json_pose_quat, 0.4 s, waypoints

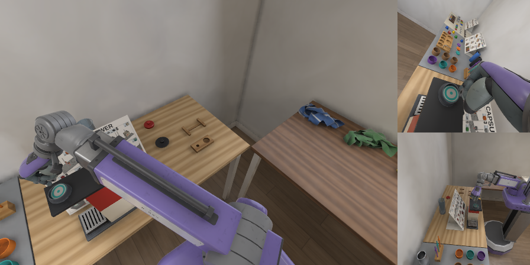R 495 360 356, 2 2 -100, 25 97 2, 0, tips 22 47 80, 17 53 120, 6 36 87, -9 31 79, -20 32 72. Base. Camera 21 130 894, 55 -36 -75, -55 -84 0
{"arm": {"position": [0.495, 0.360, 0.356], "rotation": [0.010, 0.128, 0.992, 0.010], "gripper": 0.000, "thumb": [0.022, 0.047, 0.080], "index": [0.017, 0.053, 0.120], "middle": [0.006, 0.036, 0.087], "ring": [-0.009, 0.031, 0.079], "little": [-0.020, 0.032, 0.072]}, "base": [0.000, 0.000, 0.000]}

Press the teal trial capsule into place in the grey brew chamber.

{"arm": {"position": [0.499, 0.348, 0.356], "rotation": [0.006, 0.128, 0.991, 0.031], "thumb": [0.021, 0.045, 0.079], "index": [0.018, 0.048, 0.118], "middle": [0.006, 0.036, 0.086], "ring": [-0.009, 0.031, 0.078], "little": [-0.020, 0.032, 0.071]}}
